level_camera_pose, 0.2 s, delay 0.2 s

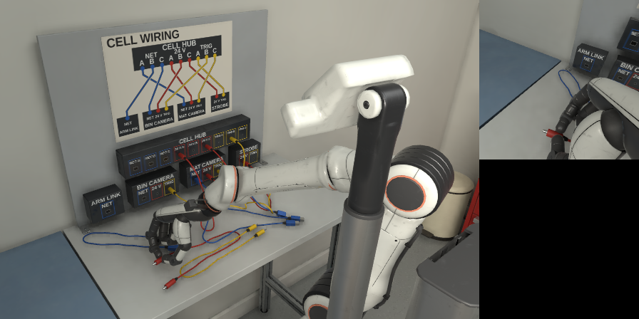R -191 733 817, -27 91 -32, -75 1 66, 0, tips 25 52 155, 26 79 157, 9 64 89, -14 61 80, -31 59 72. Base. Camera 772, 1 47 88, 100 -1 0
R452683454473591468425501566000t500500500i500500500m500500500r500500500l500500500 B500500500

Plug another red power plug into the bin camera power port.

R452678454469591471434501575000t501512494i502489494m500499501r500500501l501500500
